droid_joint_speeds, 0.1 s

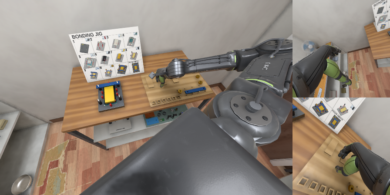R joints 87 87 -112 130 34 -62 83, 384 -376 79, 0 0 -100, 93 -36 0, 32, tips 15 23 124, 23 70 125, 6 71 125, -10 40 66, -22 39 59. L joints 126 70 -74 100 92 -105 31, 402 369 478, 0 0 -100, -100 0 0, 96, tips 15 12 123, 21 -106 124, 4 -106 125, -13 -107 122, -28 -104 102. Torso joints 424. Base. Head -37 56. Camera 78 -42 580, 45 -33 -83, -60 -80 0

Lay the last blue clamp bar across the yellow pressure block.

[-0.16, 0.80, 0.04, -0.02, 0.05, 0.59, -0.61, 0.66, 0.000, 0.000, 0.000, 0.000, 0.000, 0.000, 0.000, 0.000, 0.000, 0.000, 0.000, 0.000, 0.000, 0.000, 0.000, 0.00, 0.00, 0.00, 0.00, 0.00, 0.00, 0.00, 0.00, 0.000, 0.000, 0.000, 0.000, 0.000, 0.000, 0.000, 0.000, 0.000, 0.000, 0.000, 0.000, 0.000, 0.000, 0.000, 0.000, 0.000, 0.000, 0.00, 0.00, 0.00]
